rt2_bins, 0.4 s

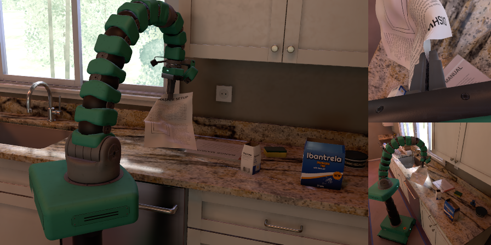R 433 302 294, -13 -4 -99, -3 100 -4, 2. Camera -260 -1191 619, 44 86 -26, 89 -45 3

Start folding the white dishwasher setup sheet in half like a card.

0 130 126 123 160 130 131 254
